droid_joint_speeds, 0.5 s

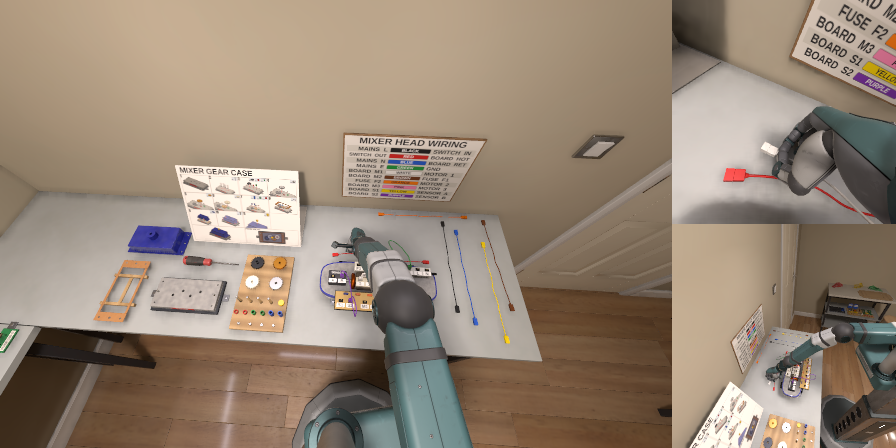R joints -87 85 58 2 29, 64 703 7, -29 4 -96, 43 90 -9, 0, tips 18 40 107, 19 51 109, 7 44 68. Torso joints 813. Base. Head 82 58. Camera -51 242 930, 7 52 -85, 99 -14 0

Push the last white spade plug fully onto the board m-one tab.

[0.02, -0.29, 0.30, -0.02, 0.00, 1.00, -0.006, -0.024, 0.026, -0.008, 0.021, 0.026, 0.000, 0.000, -0.007, 0.000, 0.000, 0.000, 0.000, 0.00, 0.00]
